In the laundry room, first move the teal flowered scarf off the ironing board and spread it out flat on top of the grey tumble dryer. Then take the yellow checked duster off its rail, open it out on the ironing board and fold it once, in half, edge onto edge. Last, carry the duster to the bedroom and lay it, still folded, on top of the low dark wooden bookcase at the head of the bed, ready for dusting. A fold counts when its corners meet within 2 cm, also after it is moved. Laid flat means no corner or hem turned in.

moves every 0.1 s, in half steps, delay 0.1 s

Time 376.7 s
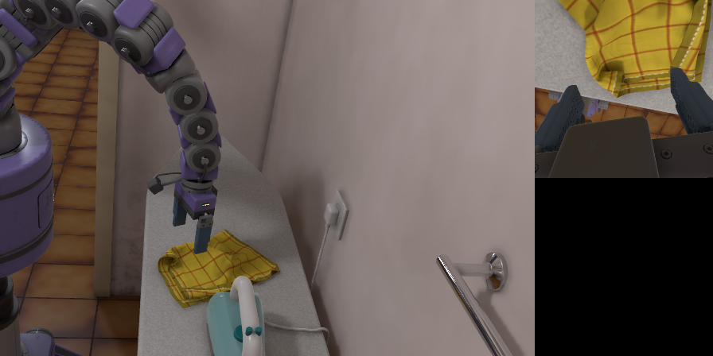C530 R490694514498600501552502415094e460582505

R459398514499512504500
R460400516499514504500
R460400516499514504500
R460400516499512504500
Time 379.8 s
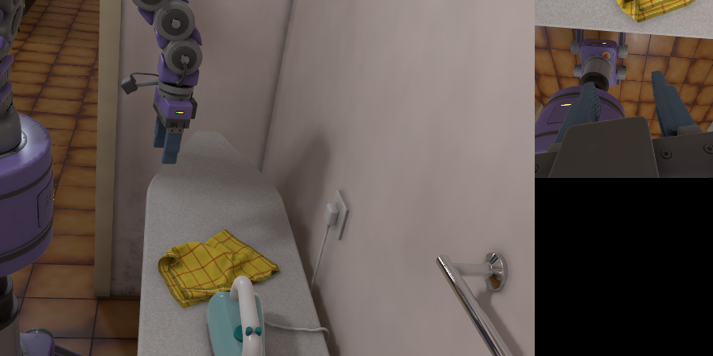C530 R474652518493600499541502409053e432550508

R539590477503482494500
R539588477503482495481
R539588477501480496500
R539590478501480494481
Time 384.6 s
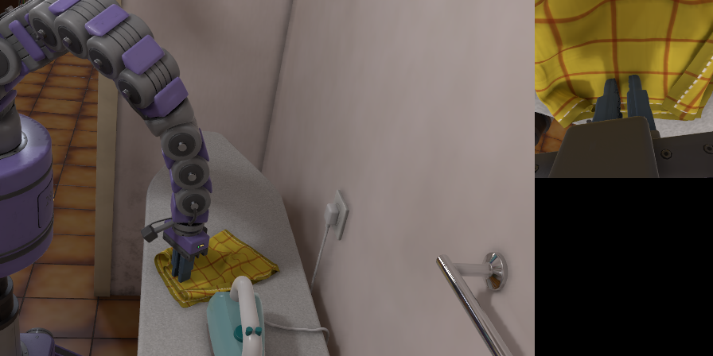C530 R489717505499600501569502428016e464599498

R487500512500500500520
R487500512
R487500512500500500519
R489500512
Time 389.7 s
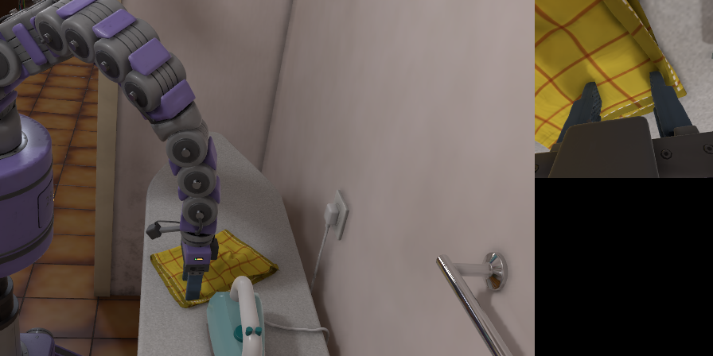C530 R495717495500600498521498402057e467600496

R500498488
R502498488500500500515
R502498488
R503498490
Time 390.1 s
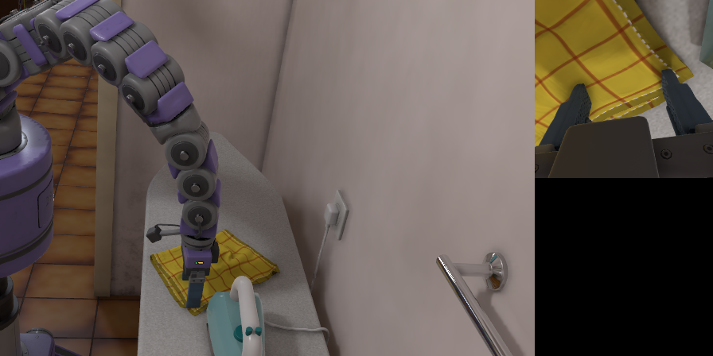C530 R496717492500600499521499402080e467601494

R499496494
R498496498
hold
hold
R498484500
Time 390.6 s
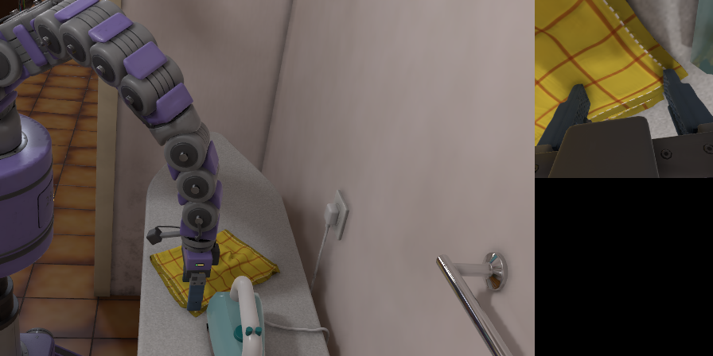C530 R496717491500600499521499402080e467601493

R498466498
R496438501
R491414505498500500503
R476402519498500502500
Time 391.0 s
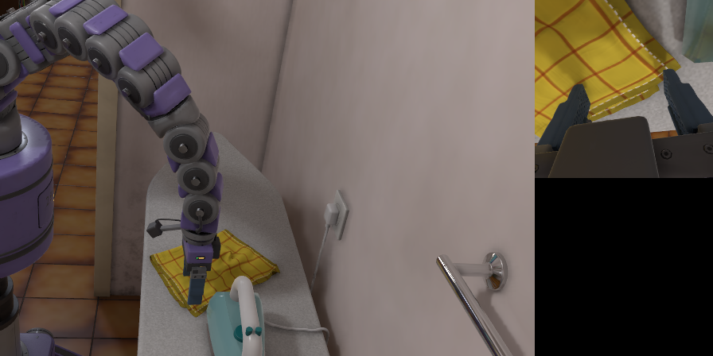C530 R496710491500600499521499402080e464595493

R466400535500500502503
R460404544501498504500
R458404546
R456404546501498506500
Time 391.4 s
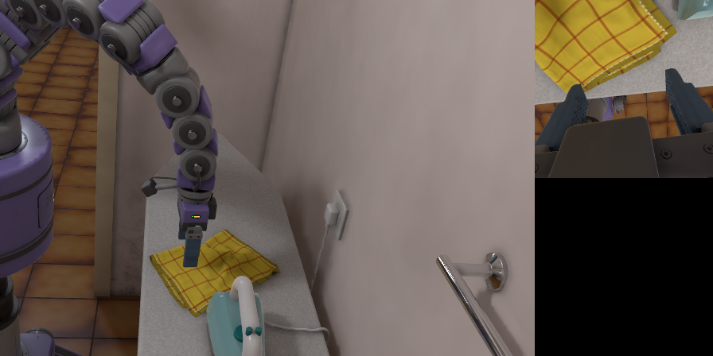C530 R490690496500600498522498402084e455577497

R456404548501498506504
R460404548
R458404548501498504500
R456402546501498506500
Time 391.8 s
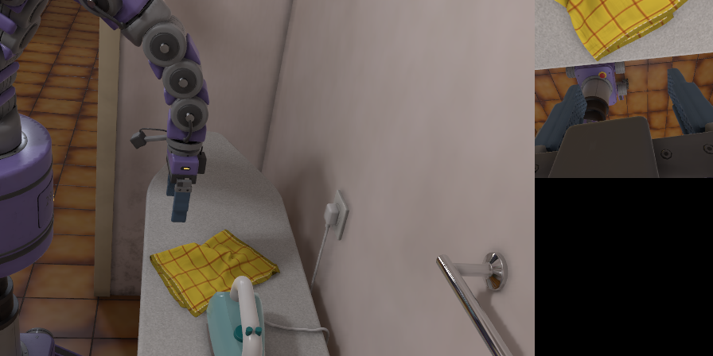C530 R482670506497600497523498403088e444561504

R456402548501498506504
R456404548501498506500e444448522
R458406548
R460412544501498506500
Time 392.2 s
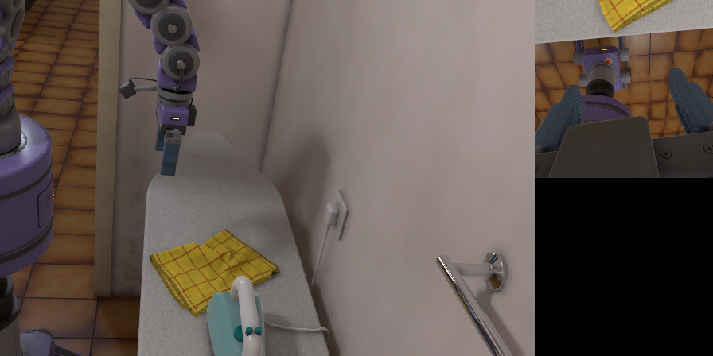C530 R473649515495600497524498403092e430548510

R463418539
R474440530
R483462521503498504500
R491482509
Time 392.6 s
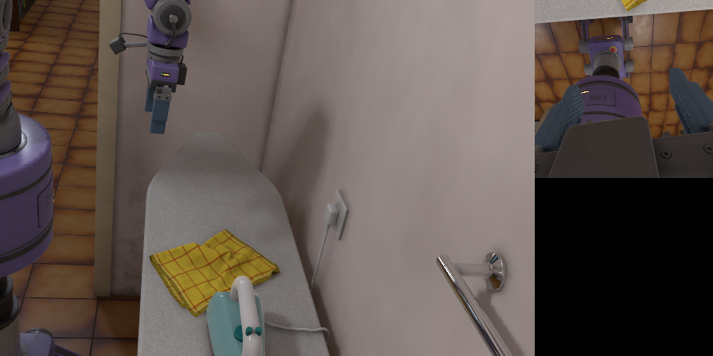C530 R466633523493600497525498403092e420539514

R496494503500500502500
hold
hold
hold
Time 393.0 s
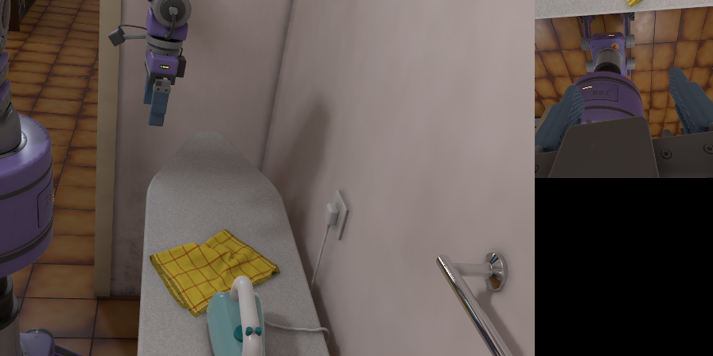C530 R465631524492600497526499403092e420538514

hold
R496498499
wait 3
R501508496
R509522491500498500487
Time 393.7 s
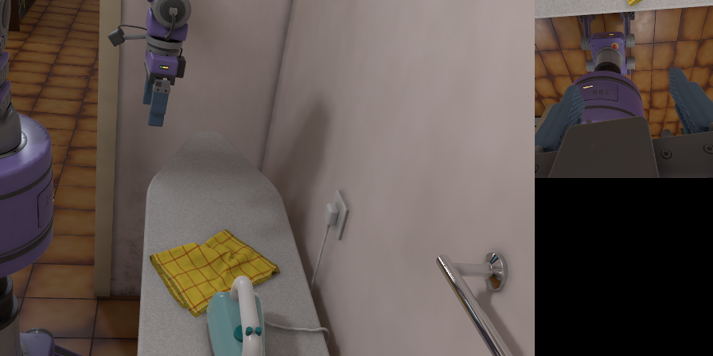C530 R465631524492600497526499403092e420538514

R520544481500496498500
R529562474501494496480
R534576469501492496500
R538586465501492496482
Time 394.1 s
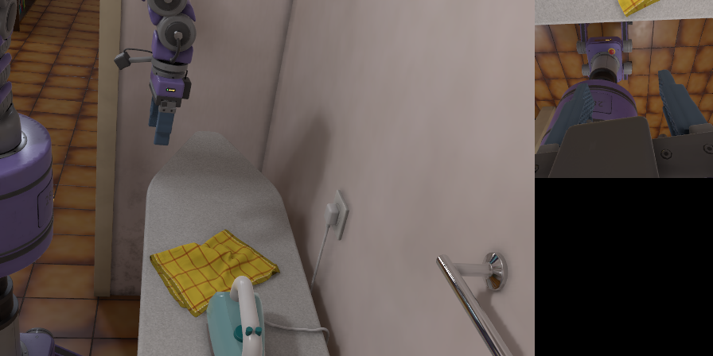C530 R470642520492600498529500404067e426543512

R540588464501492496500
R539586462501492494481
R539588462501492494500
R542588464499492494482
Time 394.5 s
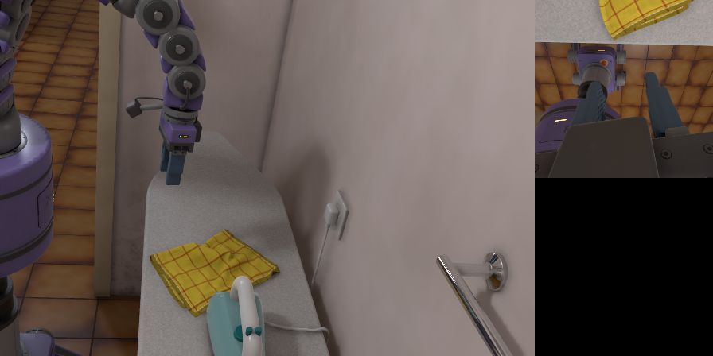C530 R478662512495600499535501406040e438555506

R539588462499492494500
R540588464501492494482
R540586464501492496500
R542588464501492494482
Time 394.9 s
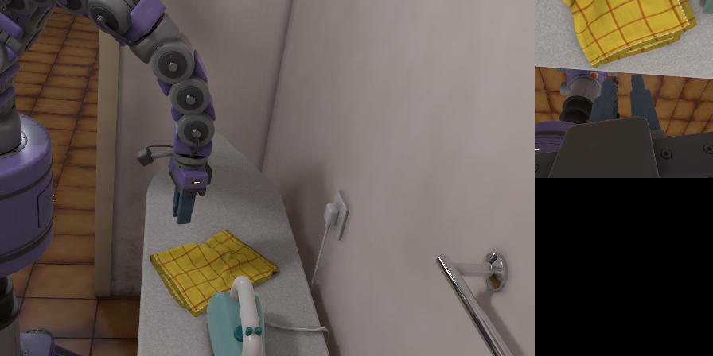C530 R487682504497600500541501409013e450569501

R536586467499492494500
R530580472499492494500
R522570483
R511560490
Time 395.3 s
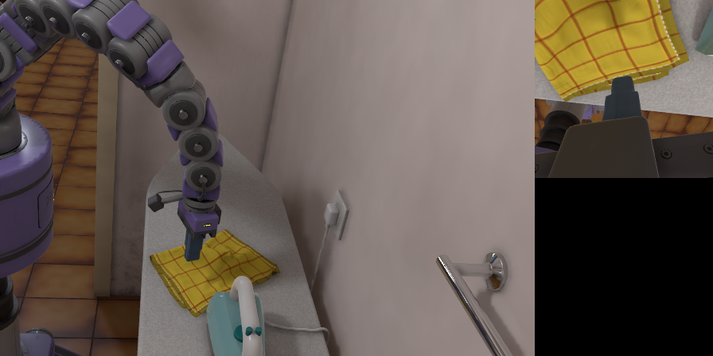C530 R495700498499600500546501411000e460585496

R502558498
R502556500
R500544502
R498530502
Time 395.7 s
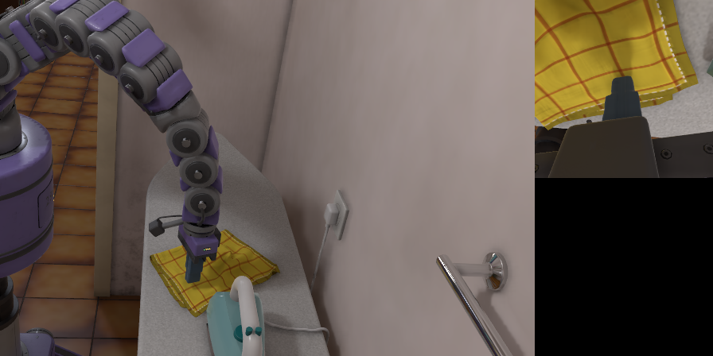C530 R496713497500600500546500411000e465596496

R498512500
hold
hold
hold
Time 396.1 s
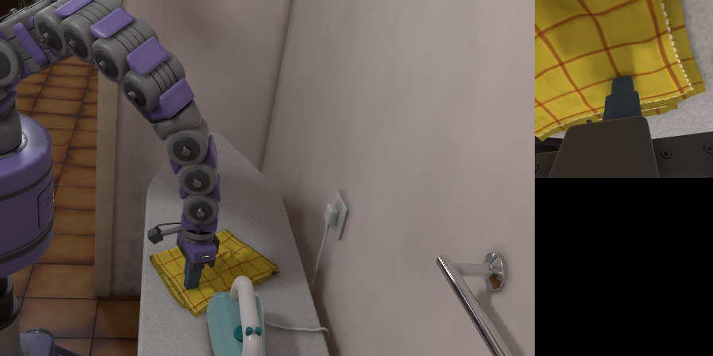C530 R495716497500600500546500411000e467600496

R498498502
hold
hold
R501496504
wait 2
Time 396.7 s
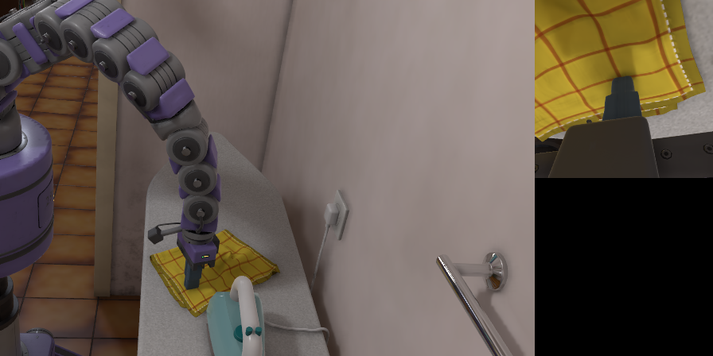C530 R496717497500600500546500411000e467600496

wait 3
R496498501
hold
R498498502
hold
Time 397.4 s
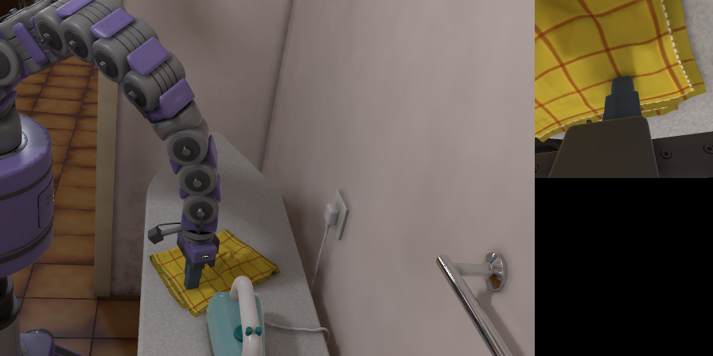C530 R496717497500600500546500411000e467600496

R496498503
R491496505
R485496510
R478498515
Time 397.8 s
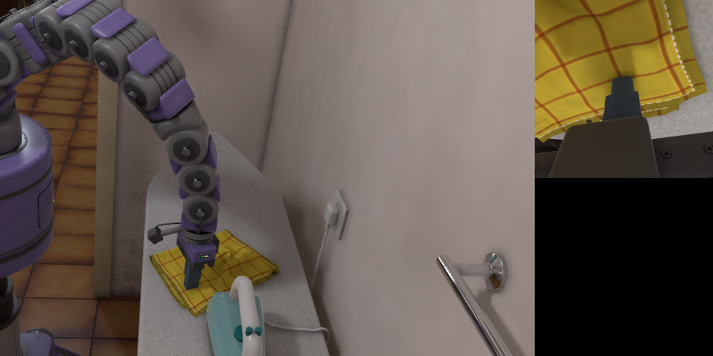C530 R495717497500600500546500411000e467600496

R474500518
R474498516
R478498515
R478500515
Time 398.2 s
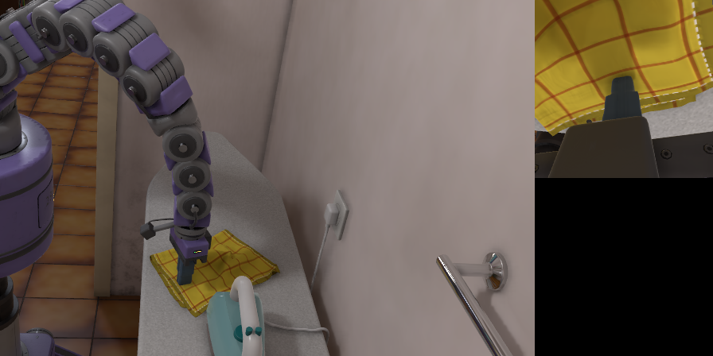C530 R491717500500600500546500411000e466598498

R480500515
R487498508
hold
hold
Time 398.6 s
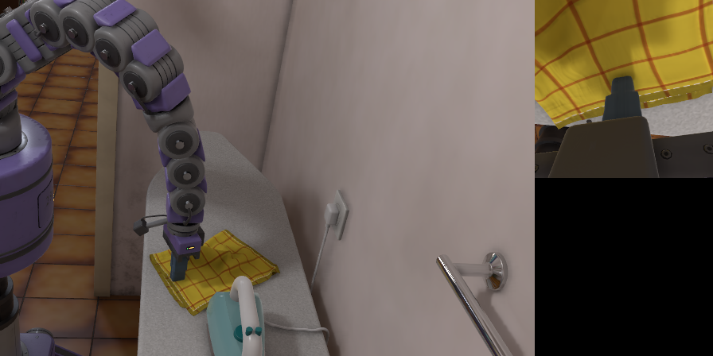C530 R487717503500600500546500411000e466597499

hold
R498484502
R499468504
R501442510
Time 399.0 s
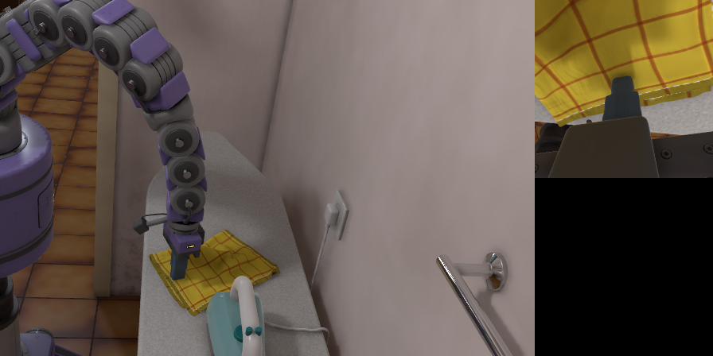C530 R487715503500600500546500411000e465597499

R511428523
R529444553
R545474581
R555492595
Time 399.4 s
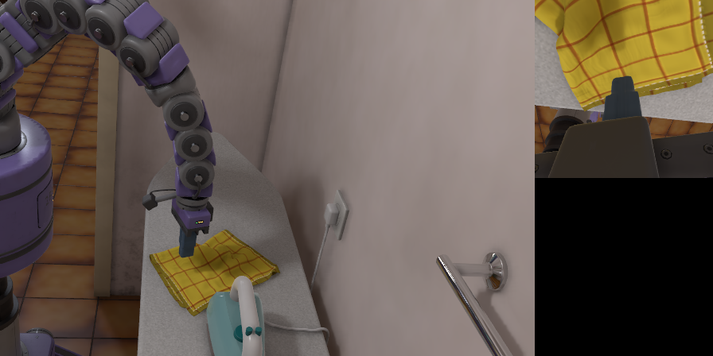C530 R491704511500600500546500411000e463587504

R558498599
R556500597
R553500594
R548504588
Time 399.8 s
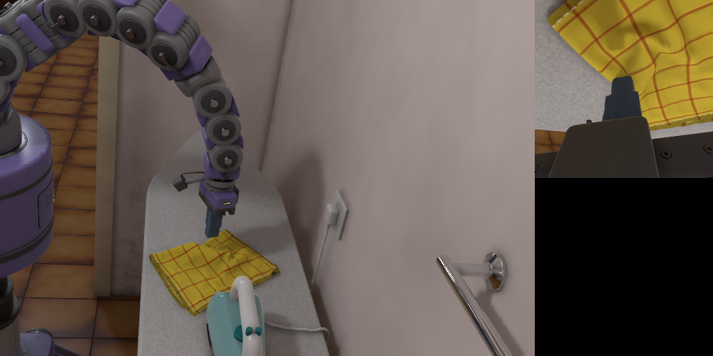C530 R504704531499600499546500411000e472589522

R545514577502498498500
R527538551
R513552522
R499548504
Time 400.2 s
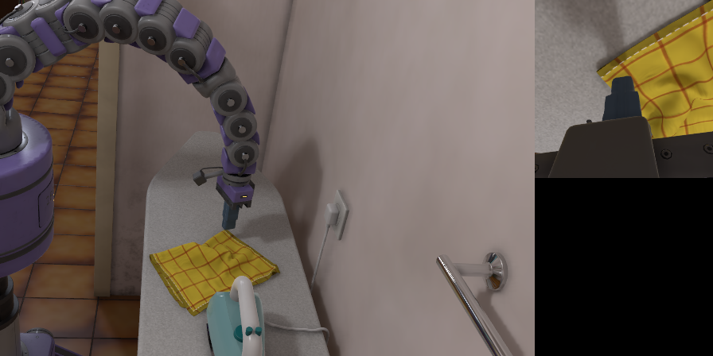C530 R513710545500600500546500411000e478596537

R495536497
R497516496
hold
hold
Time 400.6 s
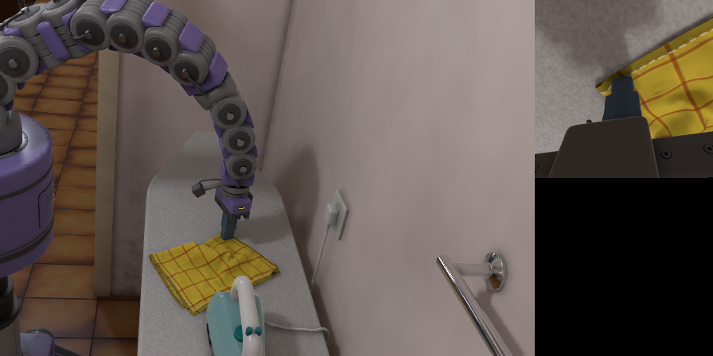C530 R512717545500600500546500411000e480603539

hold
hold
R499496496
hold
hold
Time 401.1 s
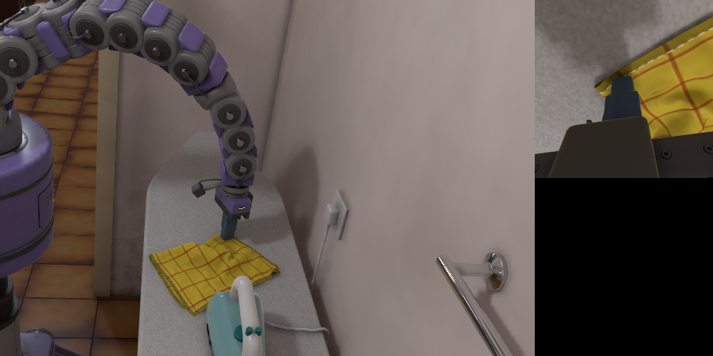C530 R513717545500600500546500411000e480602538

hold
R498498498
R498500498
R498502498
R498504498
R498504500
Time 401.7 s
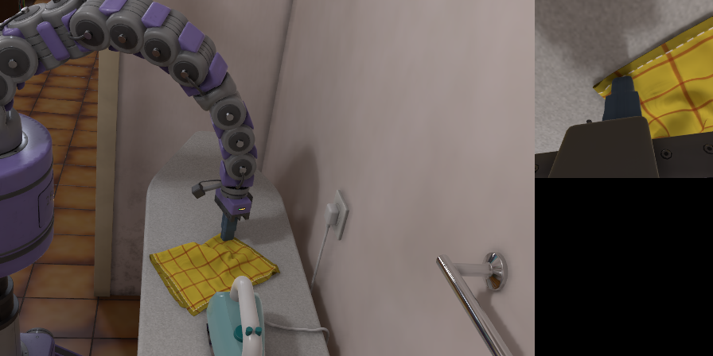C530 R513717545500600500546500411000e480603538

hold
R500504500
R503504504500504500500
R510504511500508500500
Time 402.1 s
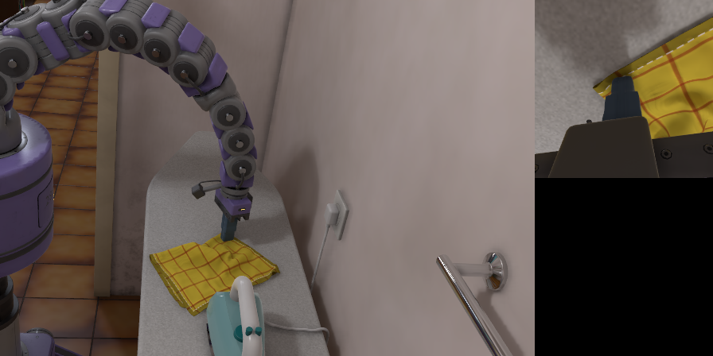C530 R513717545500600500546500411000e481603538

R517504518500512500500
R524504525500514500500
R524504527500516500500
R520504528500516500500
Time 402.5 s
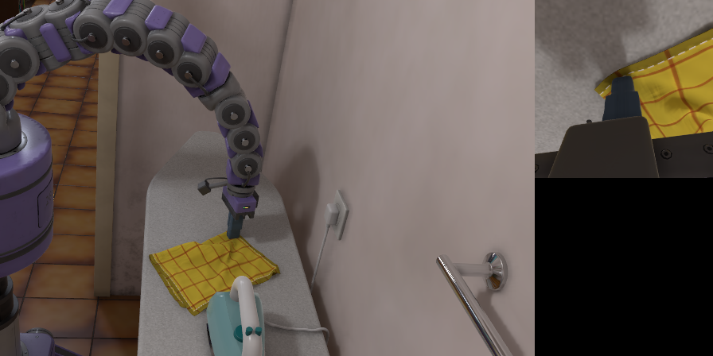C530 R517717548500600500538500407000e482605542

R517504524500514500500
R515504518500510500500
R508504511
hold
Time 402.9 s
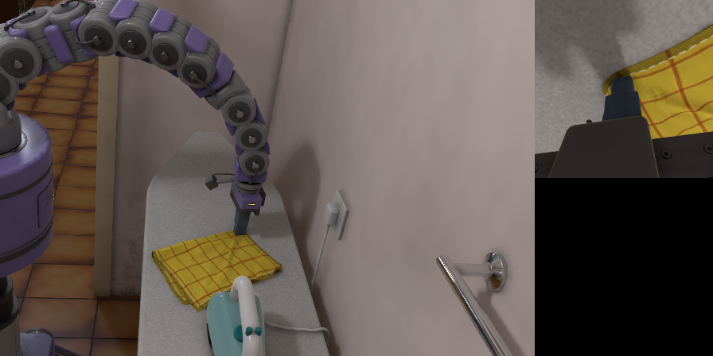C530 R520717552500600500529500404000e484607547

hold
R498488500
R498474502
R494446499
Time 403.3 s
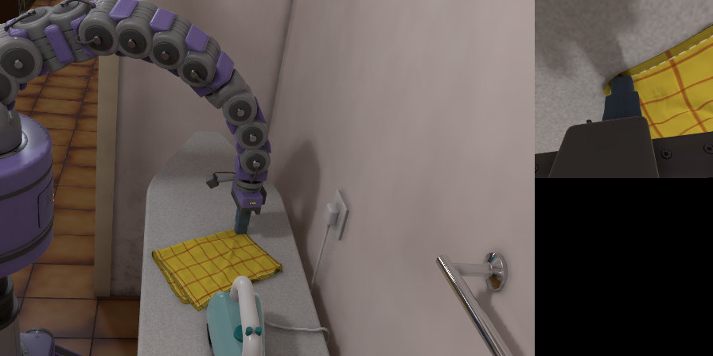C530 R521716553500600500529500404000e484606548

R487420494500500500511
R472406484
R458404473500502502519
R445408465501502504500
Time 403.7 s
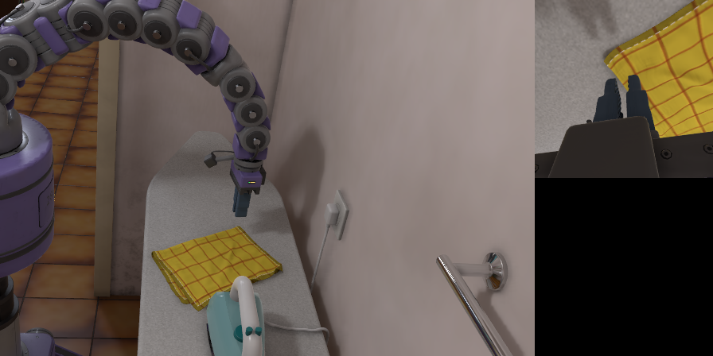C530 R517700551500600500529500404015e479593544

R440412462499502504514
R438416462
R436414460499500504515
R436412462
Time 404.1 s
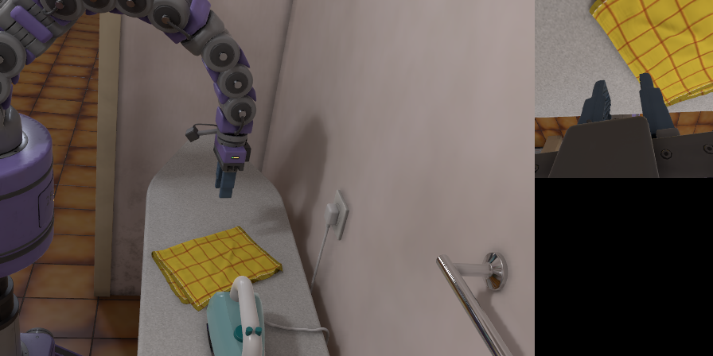C530 R504681543499600499528500404038e468575534

R436414462499502506515
R436416462
R436416462501502504515
R434414463501502504500
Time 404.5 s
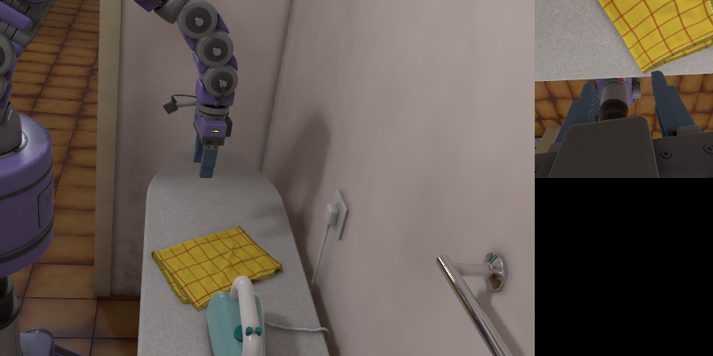C530 R491664535496600499528500404061e454560526

R436412462499502506515
R437414464
R437418464499500506513
R439420466e431462467
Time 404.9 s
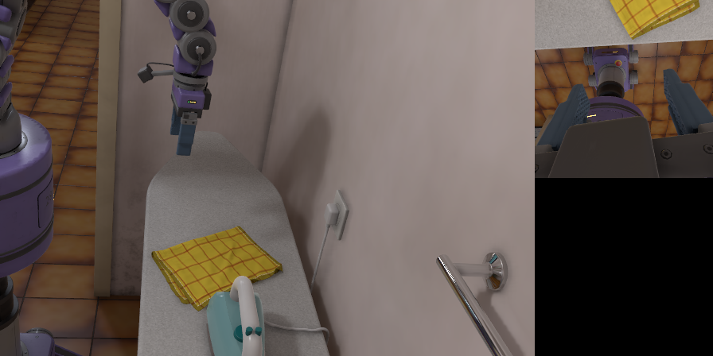C530 R478646528495600499527500404084e437548518

R445430469499500504505
R461446477499502504500
R474466485
R487484496
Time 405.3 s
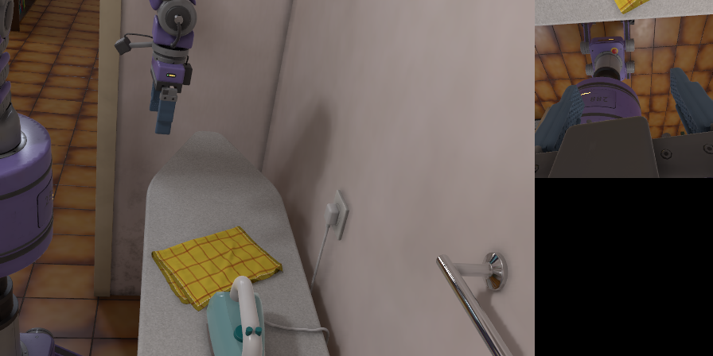C530 R468633522493600498526500403094e423540513

hold
hold
hold
hold
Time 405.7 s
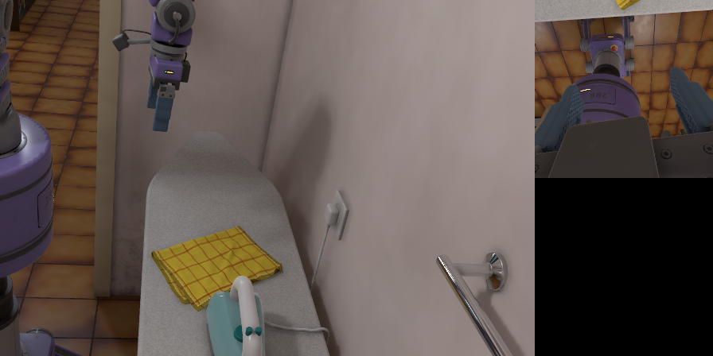C530 R468632522492600498526500403094e422540512

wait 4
R500508500500500500496
R506524497500498498484
R517550492
R524572487502498498481
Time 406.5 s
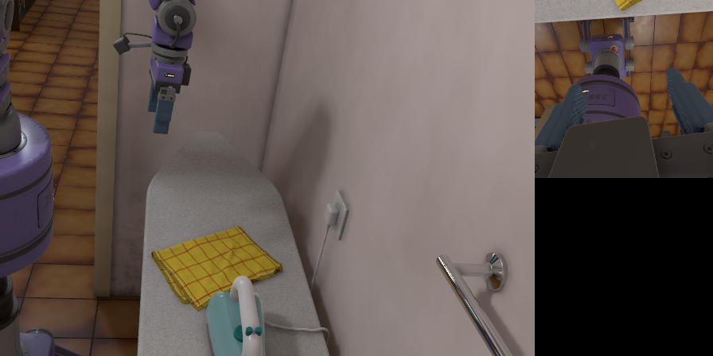C530 R468634521492600498526500404083e423541512

R528588484502498498500
R532594484501500496480
R532596484501500494500
R534598483501498494480
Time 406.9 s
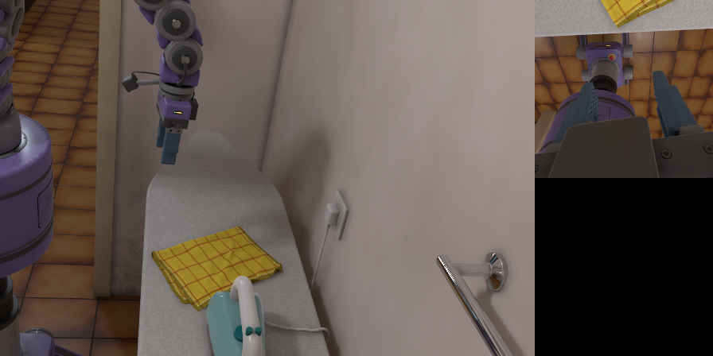C530 R474653518493600499527501404055e434550510

R534596481499498494500
R534598483499498494480
R532598484
R532598484501498494482
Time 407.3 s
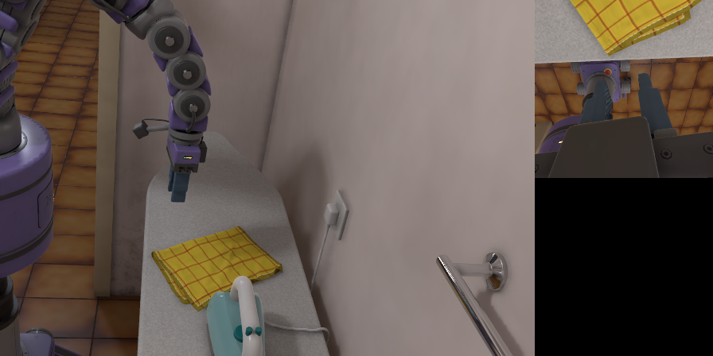C530 R482674514496600499528500404027e448564508

R532598484
R534594483501498494488
R527588488
R517576492
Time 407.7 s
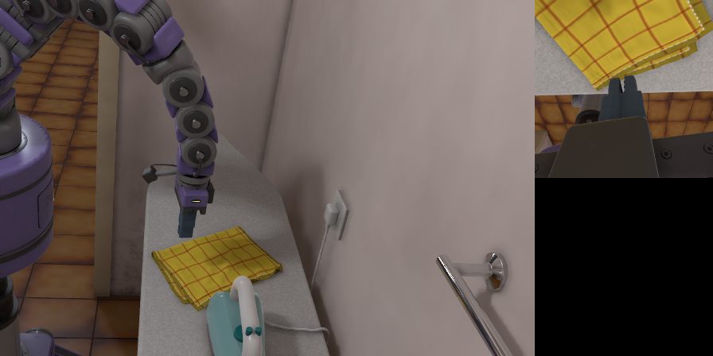C530 R489696511498600500530501404000e460580505

R508568497499500496500
R504564499
R500548500
R498530500
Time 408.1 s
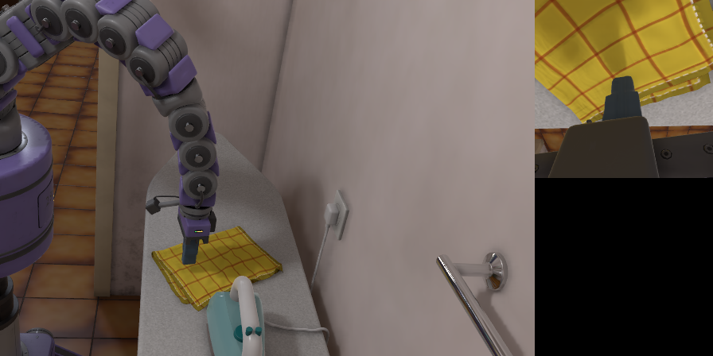C530 R492712509499600500530501405000e468594505

R496516503
hold
hold
hold
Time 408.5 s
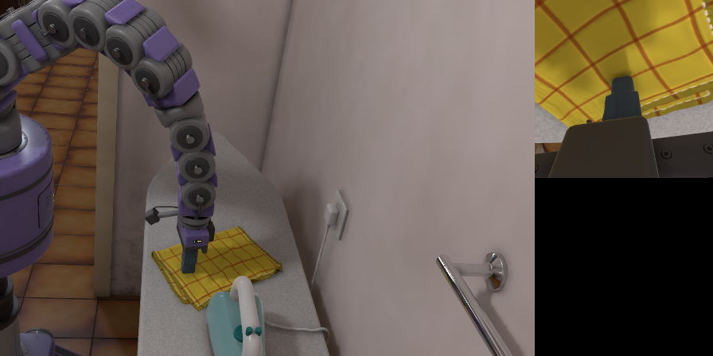C530 R492717509500600500530500405000e469597505

hold
R498498500
R498500500
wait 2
R498498502
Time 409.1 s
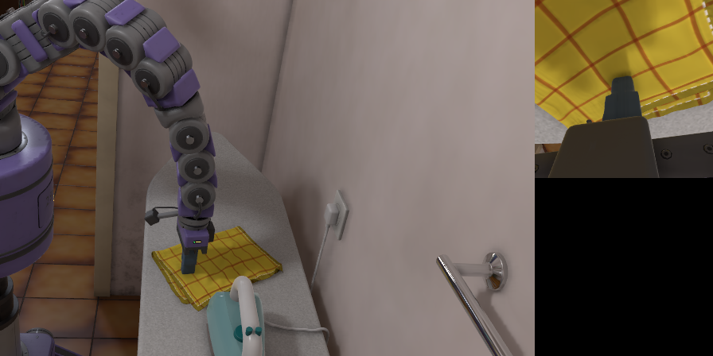C530 R492717509500600500530500404000e469598505

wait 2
R498498500
hold
R494498503
R489498508500502500500
R483500510500504500500
R481500511500506500500
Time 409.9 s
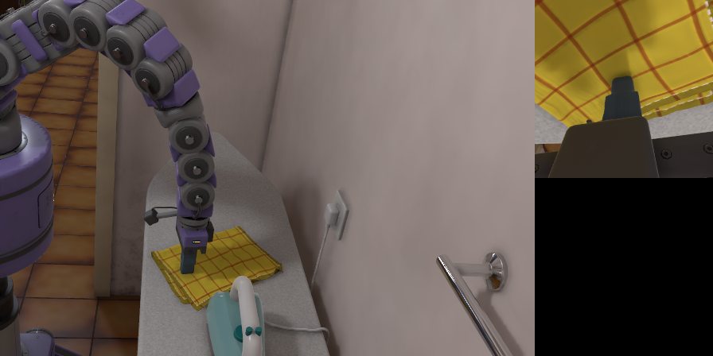C530 R491717510500600500529500404000e469598506

R482498513498506500500
R482500513500508500500
R482500513500506500500
R479500511500506500500
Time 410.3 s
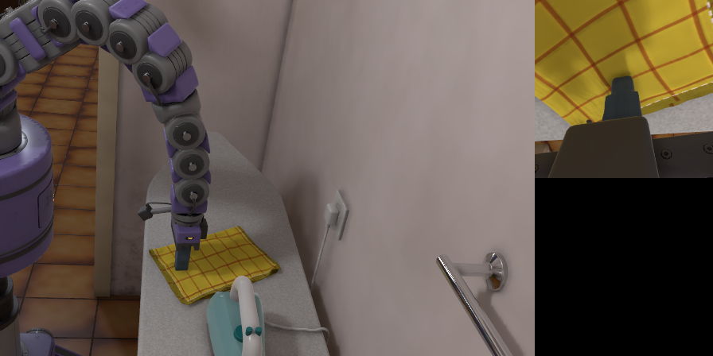C530 R488717512500600500524500403000e469597509

R483500510
hold
hold
hold
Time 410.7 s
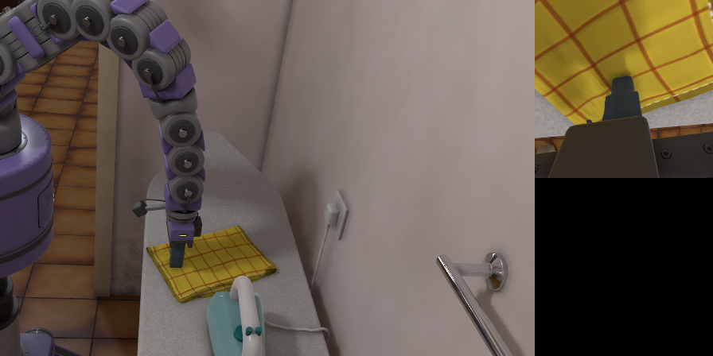C530 R485717514500600500522500402000e469596511

R498488500
R498474500
R500450500
R500428500500500500511
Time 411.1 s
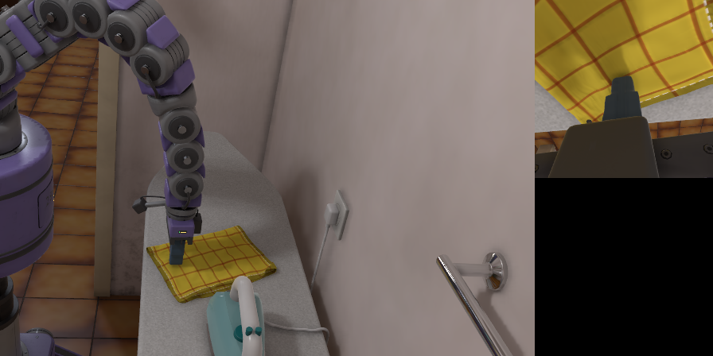C530 R485714514500600500522500402000e468594510

R494410501
R488404502500500502527
R482400500499498504500
R480400503499498504528
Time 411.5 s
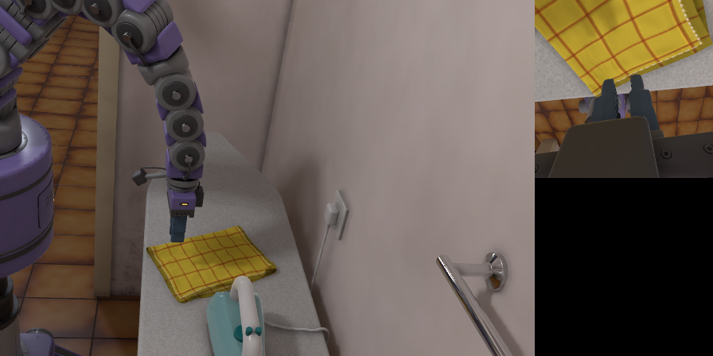C530 R483695514500600500522500402021e459579509

R478400503499498506500
R478400503501498506526
R478400503501498506500
R478398501499498506525
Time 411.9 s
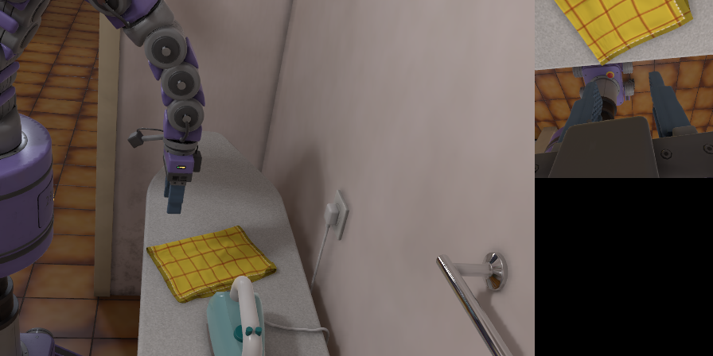C530 R479674514496600499523500403057e447564509

R478400501499498506500
R478402503499498504521
R478410503501498504500
R480422503501498506508
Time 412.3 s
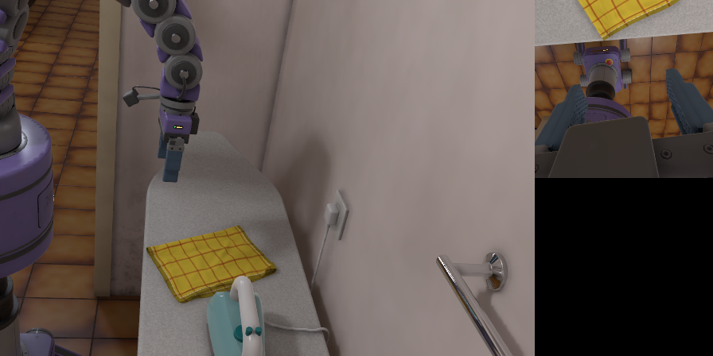C530 R475653514494600498525500403090e436551509

R486442502
R492464501498498502500
R494484501
hold
